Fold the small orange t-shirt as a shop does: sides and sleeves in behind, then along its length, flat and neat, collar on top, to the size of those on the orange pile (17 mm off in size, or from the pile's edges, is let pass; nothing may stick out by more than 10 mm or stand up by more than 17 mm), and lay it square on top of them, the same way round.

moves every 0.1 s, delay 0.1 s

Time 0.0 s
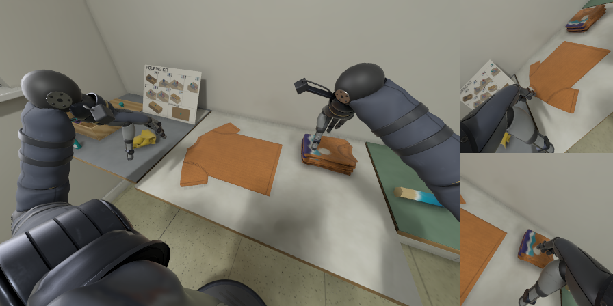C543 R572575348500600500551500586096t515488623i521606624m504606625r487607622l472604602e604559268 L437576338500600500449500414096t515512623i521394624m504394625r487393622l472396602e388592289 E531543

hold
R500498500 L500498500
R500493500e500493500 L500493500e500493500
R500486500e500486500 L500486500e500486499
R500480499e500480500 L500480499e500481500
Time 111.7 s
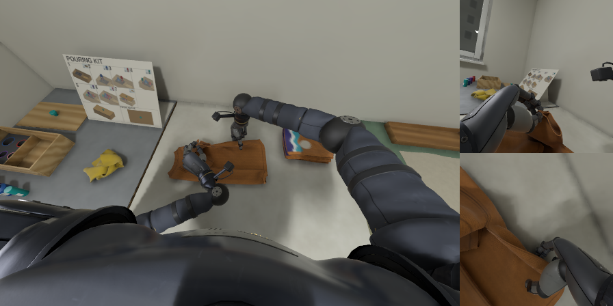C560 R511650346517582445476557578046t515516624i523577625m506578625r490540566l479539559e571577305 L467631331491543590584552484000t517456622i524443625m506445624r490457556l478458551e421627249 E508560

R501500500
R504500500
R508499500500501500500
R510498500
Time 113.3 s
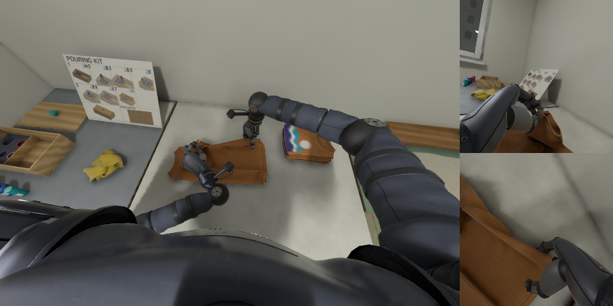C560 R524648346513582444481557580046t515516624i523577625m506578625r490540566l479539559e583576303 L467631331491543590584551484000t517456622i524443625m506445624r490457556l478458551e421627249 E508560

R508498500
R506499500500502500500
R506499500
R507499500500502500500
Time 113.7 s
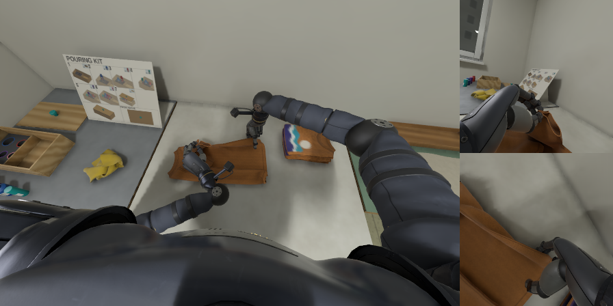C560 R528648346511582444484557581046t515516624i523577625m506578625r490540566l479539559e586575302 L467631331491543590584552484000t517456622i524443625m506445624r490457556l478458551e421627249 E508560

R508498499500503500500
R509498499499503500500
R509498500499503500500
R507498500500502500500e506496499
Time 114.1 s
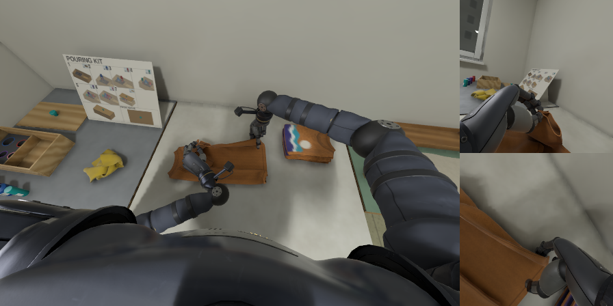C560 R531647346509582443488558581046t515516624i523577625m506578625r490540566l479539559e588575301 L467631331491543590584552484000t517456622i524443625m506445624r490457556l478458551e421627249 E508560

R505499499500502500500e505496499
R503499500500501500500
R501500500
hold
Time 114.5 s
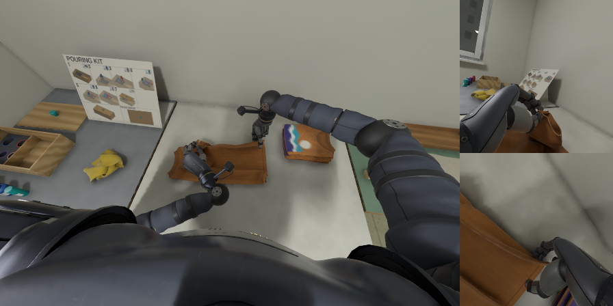C560 R533647346507582443489558581046t515516624i523577625m506578625r490540566l479539559e590574301 L467631331491543590584552484000t517456622i524443625m506445624r490457556l478458551e421627249 E508560

hold
hold
hold
hold
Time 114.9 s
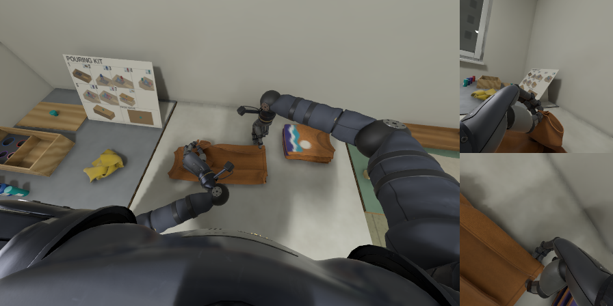C560 R533647346508582443489558581046t515516624i523577625m506578625r490540566l479539559e590574300 L467631331491543590584551484000t517456622i524443625m506445624r490457556l478458551e421627249 E508560

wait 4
R500498499502500501500
R500497498504499501500
R500495497506498502500
R500494496509498503500
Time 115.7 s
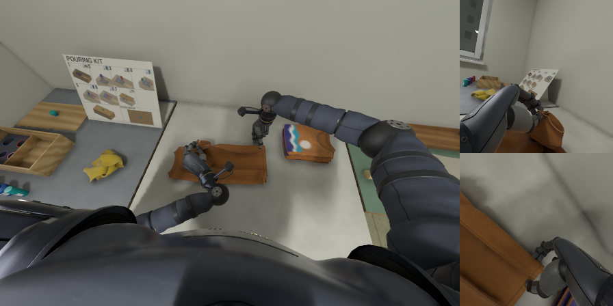C560 R533646345507584447488554583046t515516624i523577625m506578625r490540566l479539559e592574300 L467631331491543590584551484000t517456622i524443625m506445624r490457556l478458551e421627249 E508560

R501492495513497504500
R501492492515496504500
R499493491516496505500
R498494491516496506500
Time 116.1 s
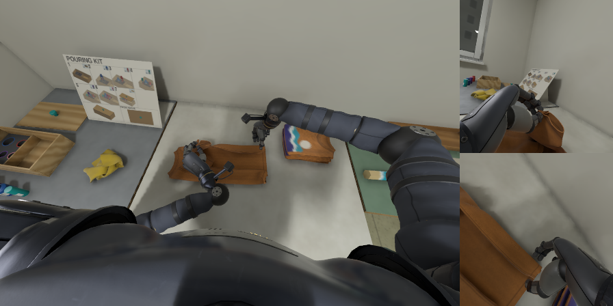C560 R533643344504594465480535592046t515516624i523577625m506578625r490540566l479539559e601573295 L467631331491543590584552484000t517456622i524443625m506445624r490457556l478458551e421627249 E508560

R497496491516496506500
R496497491516496505500
R496499491516496505500e515507483
R495500492517496505500
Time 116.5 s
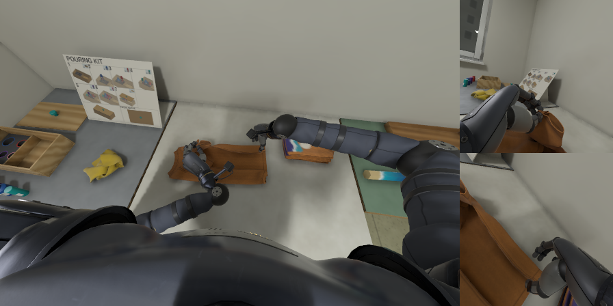C560 R531641341497599489473509596046t515516624i523577625m506578625r490540566l479539559e610575287 L467631331491543590584552484000t517456622i524443625m506445624r490457556l478458551e421627249 E508560

R494502492517495505500
R494503493516495505500
R494504494516496506500
R493505494517496506500
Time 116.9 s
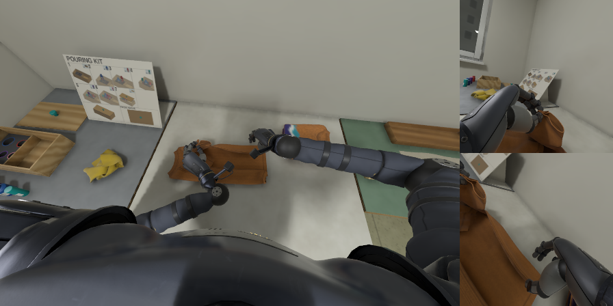C560 R528642338489598514466483593046t515516624i523577625m506578625r490540566l479539559e615581279 L467631331491543590584552484000t517456622i524443625m506445624r490457556l478458551e421627249 E508560

R492506495517496505500
R492507496517496505500
R491508498517496505500e497524477
R491509499516496505500
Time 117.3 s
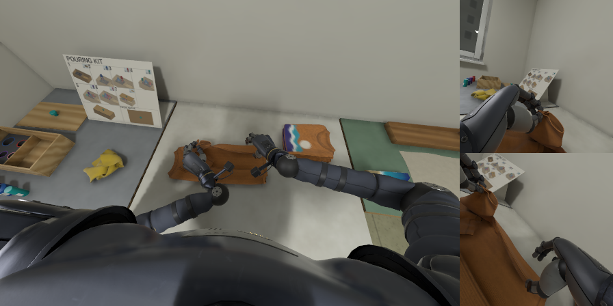C560 R525645337479590537463458583046t515516624i523577625m506578625r490540566l479539559e616592268 L467631331491543590584551484000t517456622i524443625m506445624r490457556l478458551e421627249 E508560

R490509500514496505500
R491510501511497504500
R492508503507498502500
R493506503504499501500
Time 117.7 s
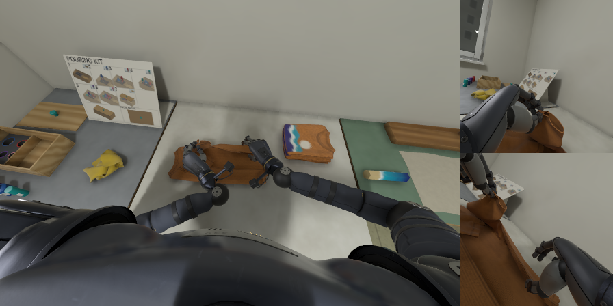C560 R520649338471580552462440571046t515516624i523577625m506578625r490540566l479539559e612604259 L467631331491543590584552484000t517456622i524443625m506445624r490457556l478458551e421627249 E508560

R495504503
R497502502501500500500
hold
hold
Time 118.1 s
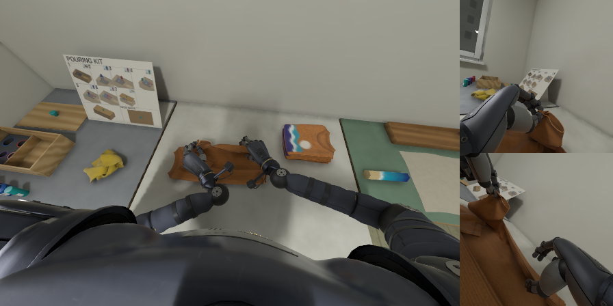C560 R518650339471579554462439569046t515516624i523577625m506578625r490540566l479539559e610605259 L467631331491543590584551484000t517456622i524443625m506445624r490457556l478458551e421627249 E508560

R500500501501501501500
R501500503502501501500
R501501506503501502500
R500500508505502502500
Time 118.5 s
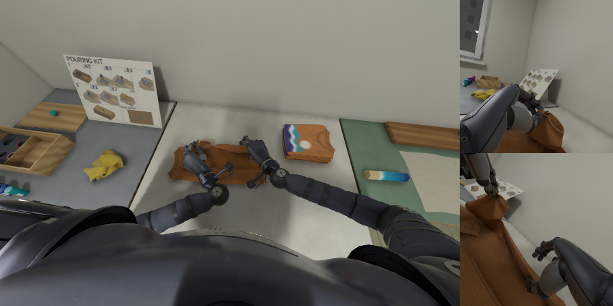C560 R519650340470577556464437568046t515516624i523577625m506578625r490540566l479539559e609606258 L467631331491543590584551484000t517456622i524443625m506445624r490457556l478458551e421627249 E508560

R500500509505503502500
R501500508505503503500
R501500506504502502500
R501500504502501501500
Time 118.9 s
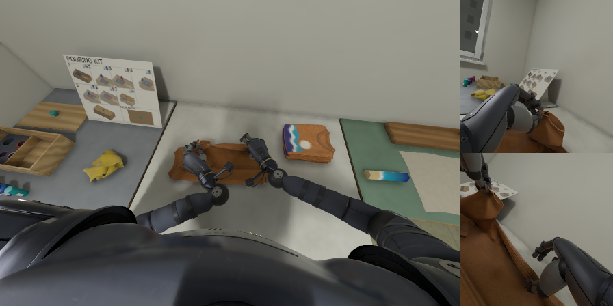C560 R519650344470572563469430565046t515516624i523577625m506578625r490540566l479539559e605611255 L467631331491543590584551484000t517456622i524443625m506445624r490457556l478458551e421627249 E508560

hold
R500500500501500500500
hold
hold
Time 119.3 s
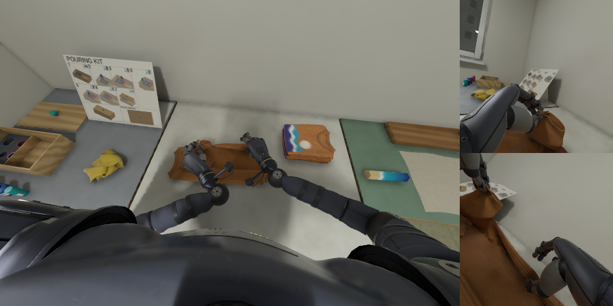C560 R519650345470571564469429564046t515516624i523577625m506578625r490540566l479539559e605611254 L467631331491543590584551484000t517456622i524443625m506445624r490457556l478458551e421627249 E508560

hold
R499500499
R498499497500498500500e503498502
R495499494500496501500e504498501
R493499492501495501500e502499499
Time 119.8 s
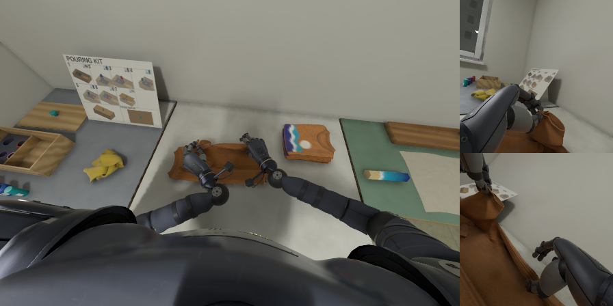C560 R518649344468571563468429563046t515516624i523577625m506578625r490540566l479539559e605611255 L467631331491543590584551484000t517456622i524443625m506445624r490457556l478458551e421626249 E508560

R488499491501494500500
R484499492501493500500
R480499495501492501500
R479500497500492501500
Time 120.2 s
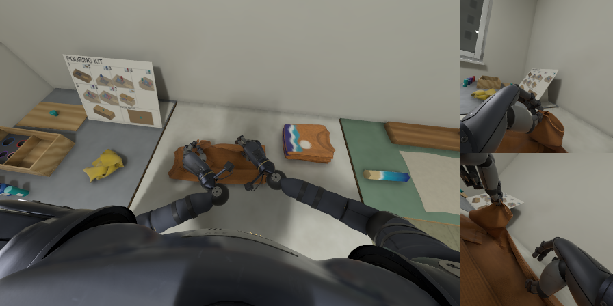C560 R512649340462569561463428558046t515516624i523577625m506578625r490540566l479539559e605611255 L467631331491543590584552484000t517456622i524443625m506445624r490457556l478458551e421627249 E508560

R477499499501492501500
R477500500501492501500
R477500502501493501500e488503512
R479500503501493500500e489501513
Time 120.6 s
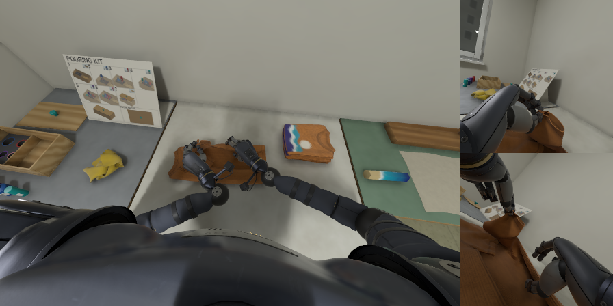C560 R500649340453568556457426552046t515516624i523577625m506578625r490540566l479539559e599613259 L467631331491543590584552484000t517456622i524443625m506445624r490457556l478458551e421627249 E508560

R482500504501493500500
R486500504500494501500
R491500502500496501500
R495500501
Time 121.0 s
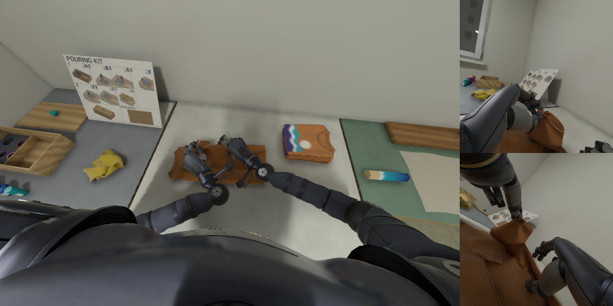C560 R494649341448567553453426548046t515516624i523577625m506578625r490540566l479539559e596614262 L467631331491543590584551484000t517456622i524443625m506445624r490457556l478458551e421627249 E508560

R498500501500499500500
hold
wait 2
R500500501t500501500i500499500m500499500
R500500503501501500500
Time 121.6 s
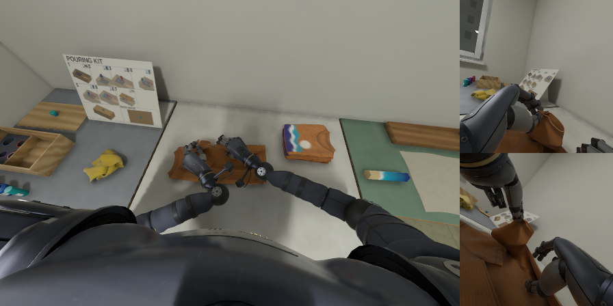C560 R493649341447567552452426547046t515516624i523577625m506578625r490540566l479539559e595614264 L467631331491543590584551484000t517456622i524443625m506445624r490457556l478458551e421627249 E508560

R500501506501502501500t500506500i500497500m500497500r500501499
R501501507501502501500t500502500i500498500r500501500
R501500507501502501500t500505500i500497500m500497500r500500499
R501499507501502501500t500499500i500499500m500499500r500500501
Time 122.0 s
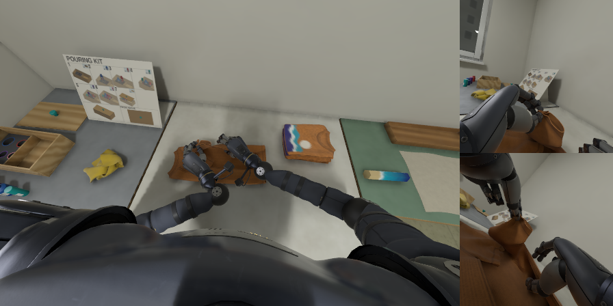C560 R493649344448566554454425547041t515520624i523575625m506575625r490540566l479539559e594614264 L467631331491543590584551484000t517456622i524443625m506445624r490457556l478458551e421627249 E508560

R502499506501503501500t500505499i500497499m500497499r500500499
R502499505t500499500i500499500m500499500r500500501
R502500503500502500500t500504500i500498500m500498500r500500499
R502499502t500499501i500500501m500500501r500500501
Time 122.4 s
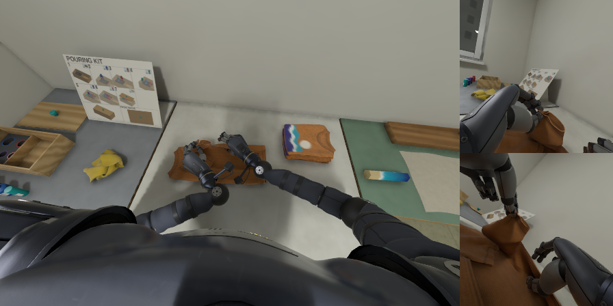C560 R494649346449565556457424548035t515522624i523573625m506573625r490540566l479539559e593614265 L467631331491543590584551484000t517456622i524443625m506445624r490457556l478458551e421627249 E508560

hold
Rt500498500i500501500m500501500
hold
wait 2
R502500500500501500500t500501500i500499500m500499500
